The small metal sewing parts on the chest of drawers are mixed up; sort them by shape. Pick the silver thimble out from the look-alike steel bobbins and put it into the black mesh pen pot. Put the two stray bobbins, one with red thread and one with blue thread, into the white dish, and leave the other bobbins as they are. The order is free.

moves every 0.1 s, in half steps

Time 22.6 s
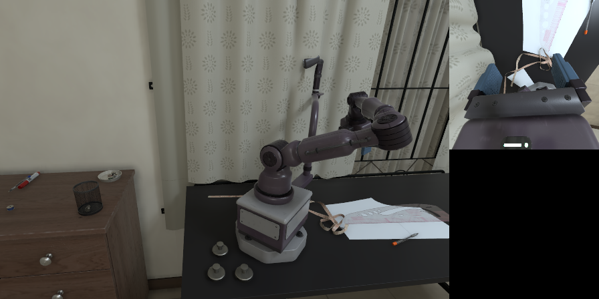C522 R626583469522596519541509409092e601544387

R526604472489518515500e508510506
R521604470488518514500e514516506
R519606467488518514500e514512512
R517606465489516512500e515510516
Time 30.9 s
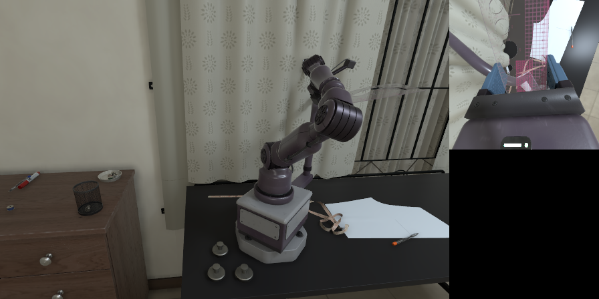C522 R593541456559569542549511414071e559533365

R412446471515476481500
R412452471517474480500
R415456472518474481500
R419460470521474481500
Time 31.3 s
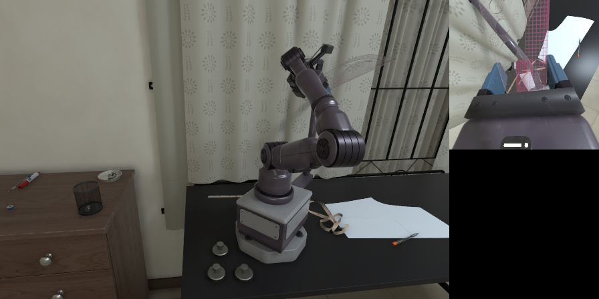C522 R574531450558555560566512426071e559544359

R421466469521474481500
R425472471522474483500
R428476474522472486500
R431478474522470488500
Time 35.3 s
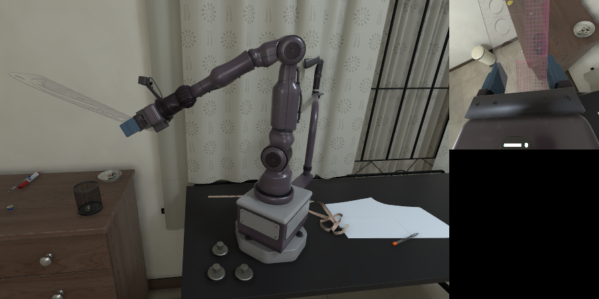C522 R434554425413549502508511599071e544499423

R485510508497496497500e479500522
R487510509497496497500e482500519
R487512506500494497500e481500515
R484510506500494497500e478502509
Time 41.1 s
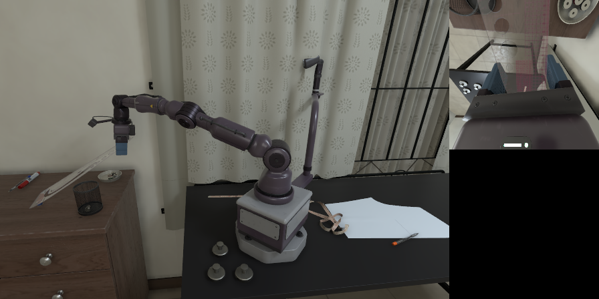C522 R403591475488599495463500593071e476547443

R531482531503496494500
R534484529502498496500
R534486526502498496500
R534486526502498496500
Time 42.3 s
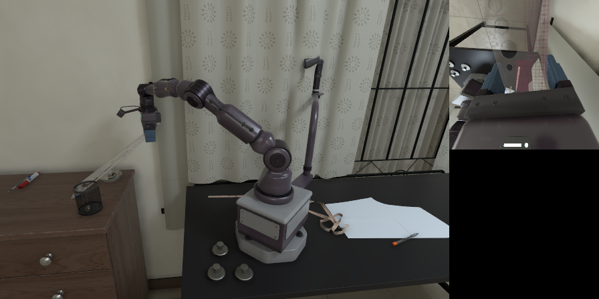C522 R428583490498600499463500593071e484530439

R540490512502504496500e511482488
R538492512500504497500e509486486
R531494507500504497500
R521494505
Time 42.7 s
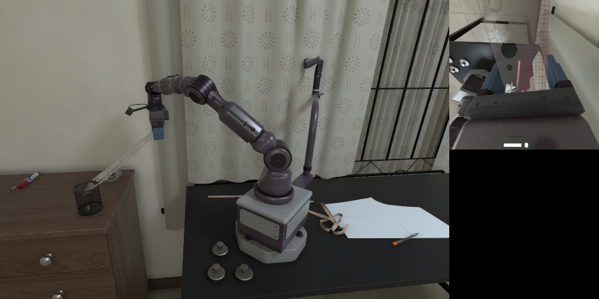C522 R436581492500600500466500594071e487527437

R511498503
hold
hold
hold
hold
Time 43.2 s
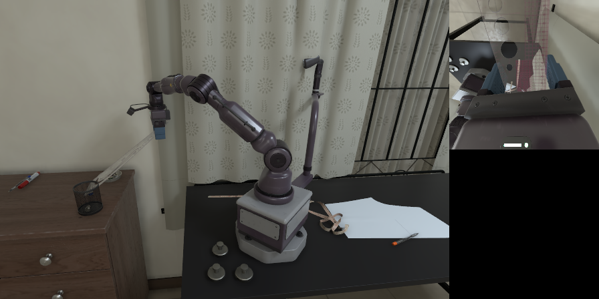C522 R437581492500600500466500594071e487526437

Re507494507
Re513488515
R500498500e516486518
Re517486519
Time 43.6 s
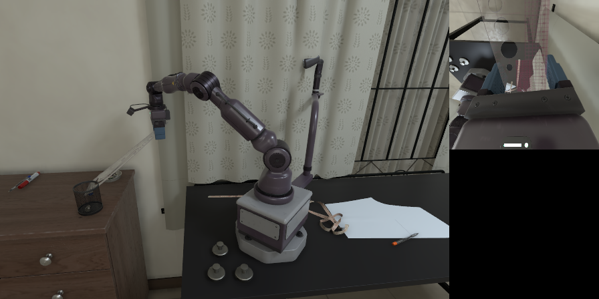C522 R437581492500600500466500594071e489524439

Re518486516
R497498500498500507500
R493494498498500515500
R490492495496500522500e527476503
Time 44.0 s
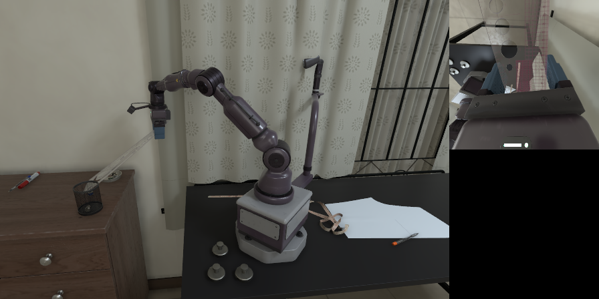C522 R436580492493600499466499594071e493521441

R488488489494502529500
R487486477494504535500
R485482465494506538500
R485480460492506536500
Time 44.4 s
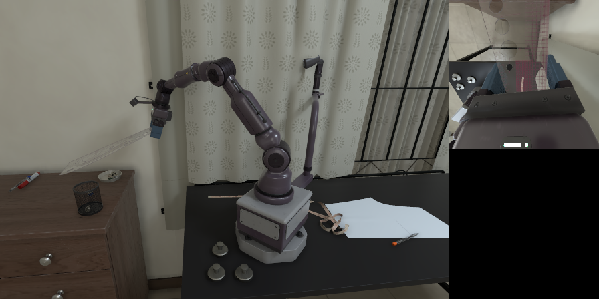C522 R433577487468595495470495595071e501514440

R488480457492508536500
R492480459494510535500
R496476460495514534500
R500474465495516534500
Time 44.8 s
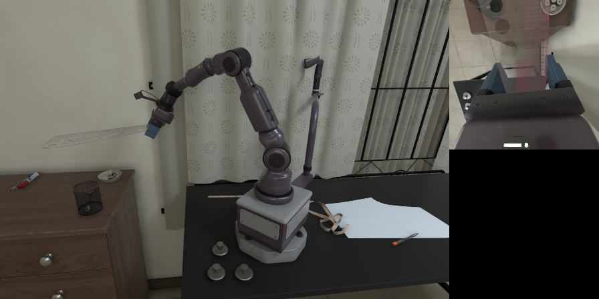C522 R431572478444583496481492598071e512507436

R503472465497516535500
R508470464500518533500
R512466462500522530500
R516462461500524527500
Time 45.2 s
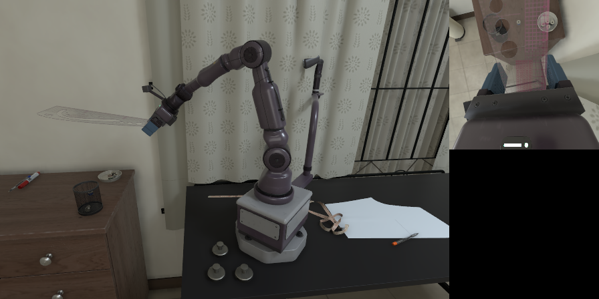C522 R433566470426567505498490600071e525501432

R520460463500526527500
R526458460502526526500
R529458463503526521500
R526466469503522516500
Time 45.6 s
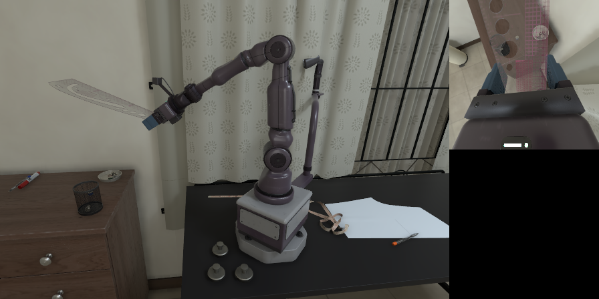C522 R439557462418554521519490598071e541499428

R522472477502516511500e539500475
R521474481502514509500e528500459
R519474483502516509500e521502446
R521474478502514509500e522506435
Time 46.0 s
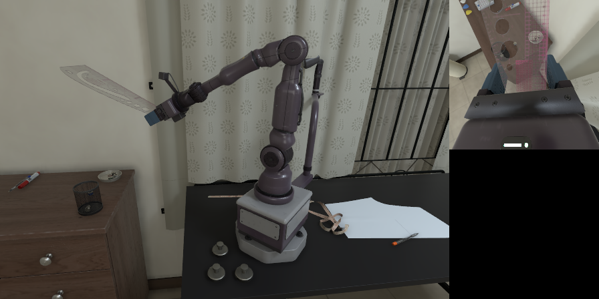C522 R444552458418547532531491595071e548499421

R524476476504514507500e521512425
R524474476505514509500e526512439
R525476477504516507500e534510466
R535468471504520507500e552514477
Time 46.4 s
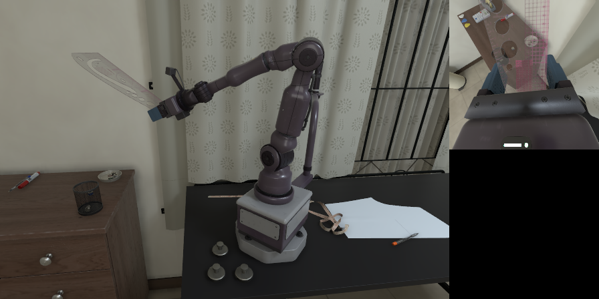C522 R448548454419541541541490591071e554501409

R554456462508526509500e572522470
R570446453511530512500e585534463
R579444450512532513500
R583446452512530513500
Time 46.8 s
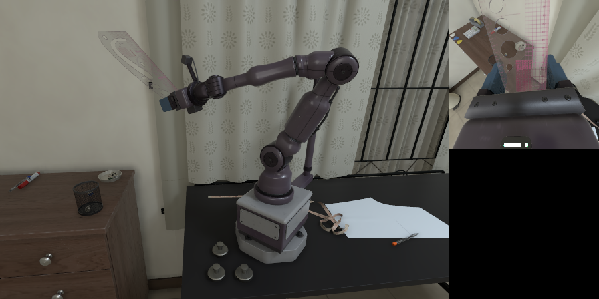C522 R465536443428531562562488578071e571508402

R584450453515530513500
R587454459515532513500
R588458463514534512500
R588464472512534511500
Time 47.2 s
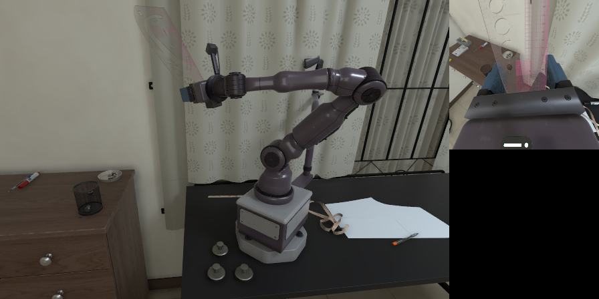C522 R484527435443518580579488560071e585518397

R585470480509534510500
R581476489509534510500e530548468
R580480493509534510500
R577482498507534510500
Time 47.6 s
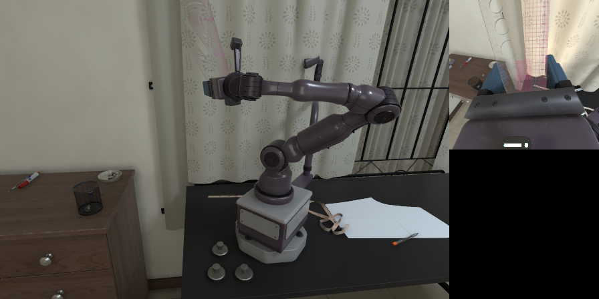C522 R501523433463510592592491538071e593529391

R572484502504536510500
R569488505501536510500
R568490506501534510500
R566492508501534510500
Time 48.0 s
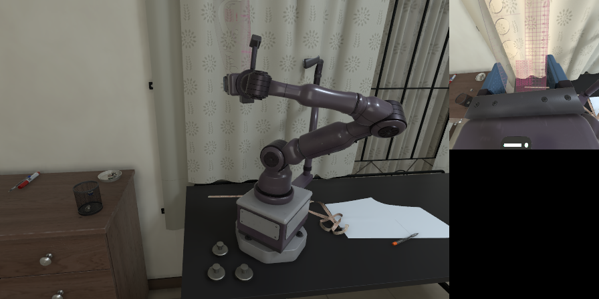C522 R516521434486508599599498514071e595535386

R566494510498534510500
R563496510495534510500
R563496510495532510500
R562498512494532508500e493520477
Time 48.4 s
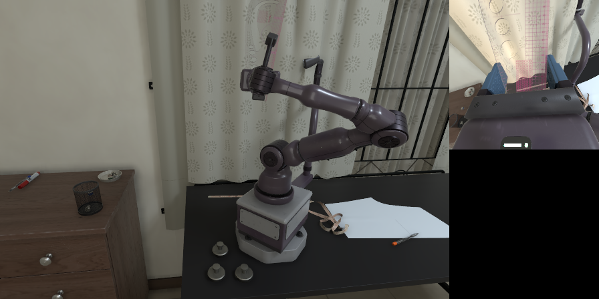C522 R530520436510511599599505489071e595540382

R560500513494532508500
R559502511491530508500
R557504513490528509500
R556504514490528509500
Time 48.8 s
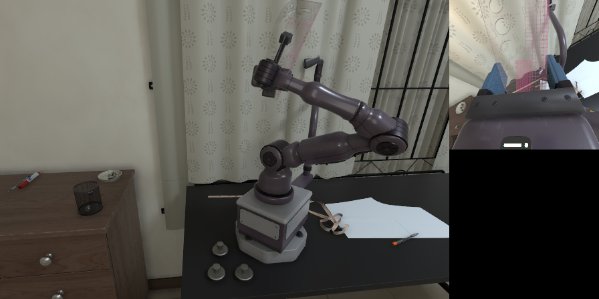C522 R542520439530520593594510467071e594543379

R556506514490528509500
R556508517487526509500
R556510517487524509500
R556512517487524509500
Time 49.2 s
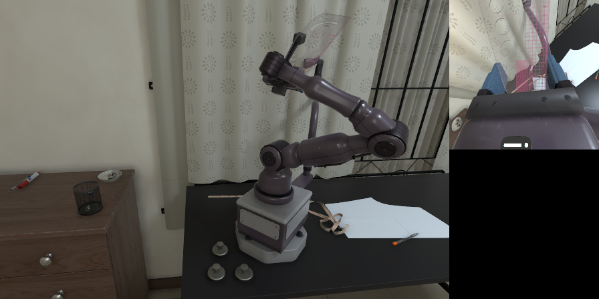C522 R554522443545531583585513449071e593544377

R556514520485524511500
R556514520485524511500
R556516520485522511500e485500487
R556520520485522511500e472504472
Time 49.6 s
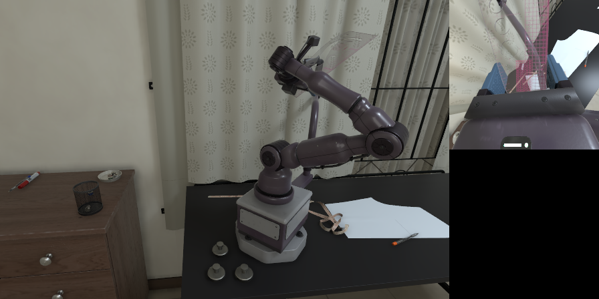C522 R566526447555545570574513434071e591544376

R560524521485520511500e469502472
R561526520487520512500e463498471
R561528520485520513500e470492481
R564532520487520512500
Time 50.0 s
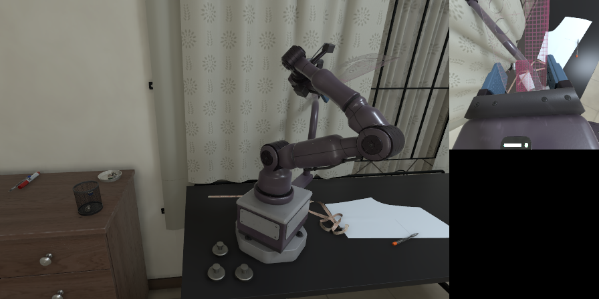C522 R580532452560558555562511422071e585544370

R570536523488520514500
R575544524489522515500
R577548522491522514500
R578554521492522512500
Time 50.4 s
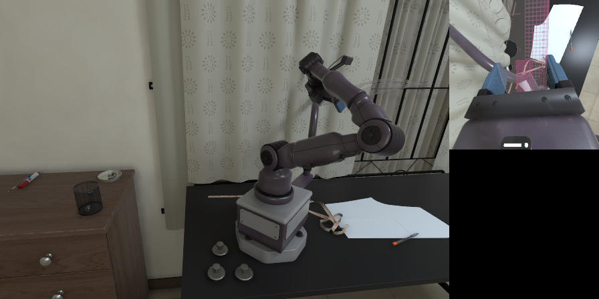C522 R596542456560569540547510412071e585542372

R580560520492522512500
R581566518494522511500
R580570517497520508500e518502514
R579576515497520506500e522506515
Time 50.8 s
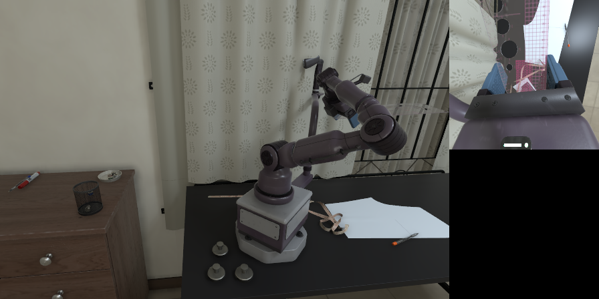C522 R613557460560576527532509406071e588541374

R576580512497518503500e523506517
R570582509497518500500e523508517
R563586505497516500500e522508515
R558592502496512498500e508492515
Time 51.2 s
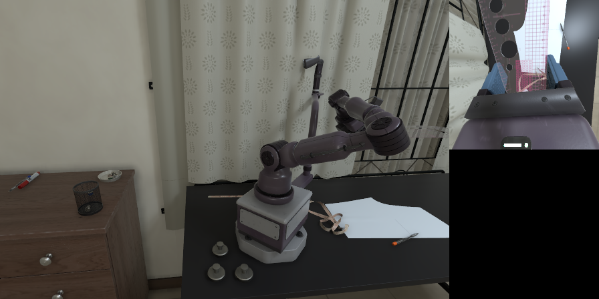C522 R628575461561577517519506402071e593543378

R553594496496508496500
R544596490495506494500
R536598486496502496500e515514508
R528592483496498496500e510508505
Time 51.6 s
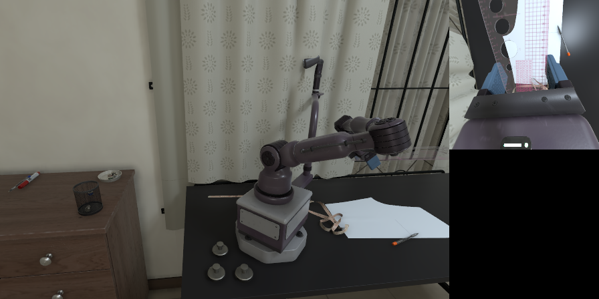C522 R637596459564576512516502401071e595543380

R518578481497496497500
R508556485497496500500
R503534489e501504499
R502516496499498499500e500494503
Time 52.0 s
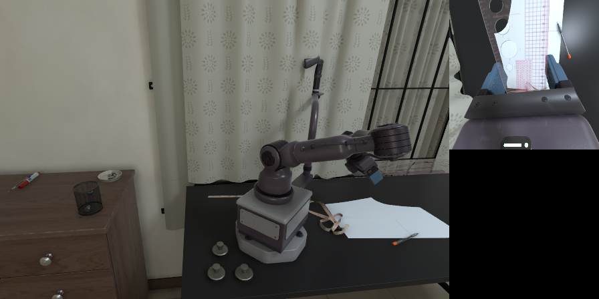C522 R639607456564576512518500402071e596546380

Re499494501
R500500500
hold
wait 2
R506516500500500503500
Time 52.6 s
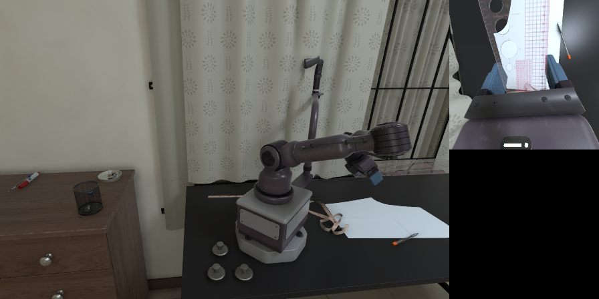C522 R639607456564576512519500402071e596545380

R514538501500500508500e515500516
R523560501498502515500e524502527
R527572500496502520500e530516527
R520568501496500522500e527514527
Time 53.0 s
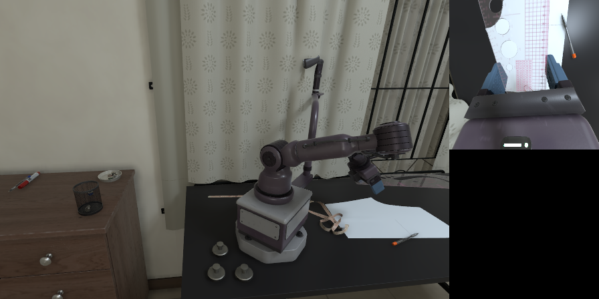C522 R643619456556582510518500402071e601547384

R507554502496500525500e521498529
R497538500494500527500e514496525
R492530500494500527500e512504516
R489528499497500527500
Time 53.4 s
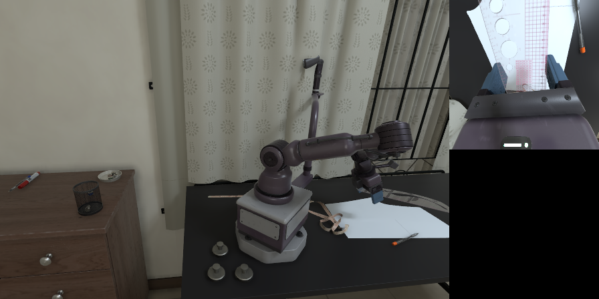C522 R643628456538592507518500402071e604548390

R489530499496500525500
R487536498494500527500e516512521
R487540498494500529500e518508526
R490542498494500529500e519518524
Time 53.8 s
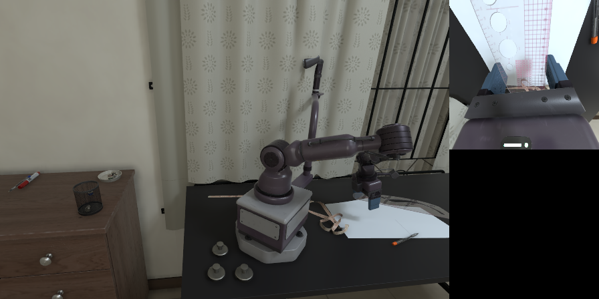C522 R641636456519598503518500402071e608550393

R492542500494500527500e519530518
R492544500496500520500e517526519
R494546500498500513500e516516523
R497544500498500510500e513518520
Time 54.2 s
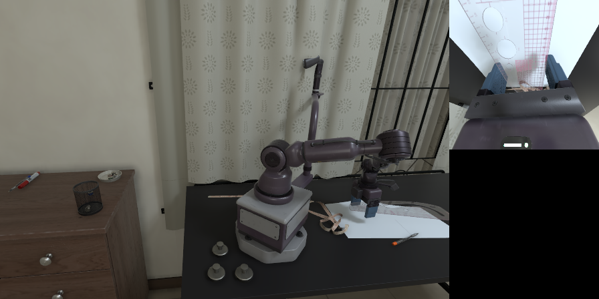C522 R639644455505600501518500402071e611555398

R497538500498500507500
R497528500
R500520500500500503510
R500510500501500501507
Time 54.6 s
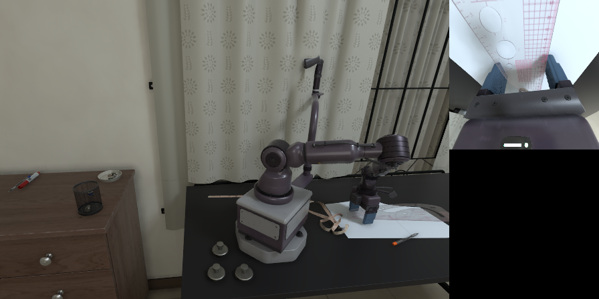C522 R639651456501600500518500402071e613559400

R499504499500500500500
hold
hold
hold
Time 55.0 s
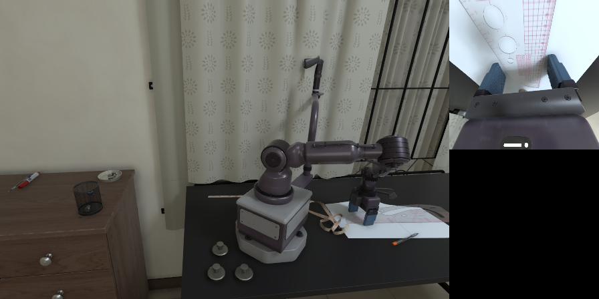C522 R639652455500600500518500402078e613560400

R501482501
R501462501
R499436501
R498416504501498499500
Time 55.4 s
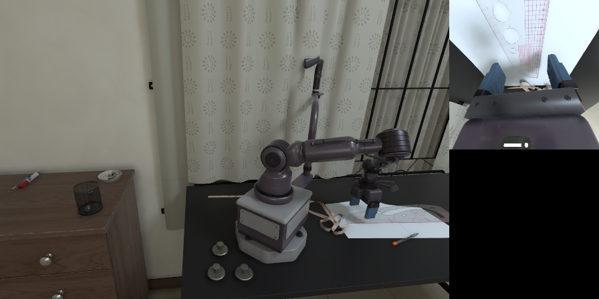C522 R639642456500600500518500402078e612555399

R498402510504496499500
R495396518507492496500
R489394524510488493500
R486394526510486491460
